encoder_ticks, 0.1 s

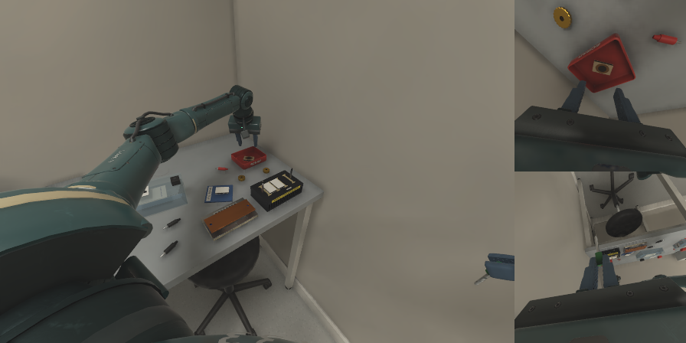R joints 112 70 -106 123 118 -49 -25, 409 -147 190, 21 67 -71, -95 32 2, 10. L joints 81 48 -73 52 70 -77 31, 635 481 86, 31 15 -94, -46 89 -2, 52. Torso joints 315. Base. Head 36 37. Camera 100 51 457, 65 47 -60, 58 -81 0
3327,2840,847,3453,3387,1489,1763,10,2973,2595,1213,2644,2840,1177,2404,52,315,0,0,2048,2454,2467

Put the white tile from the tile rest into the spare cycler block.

3328,2840,847,3453,3386,1489,1764,0,2996,2641,1226,2734,2846,1098,2453,52,315,0,0,2048,2454,2467
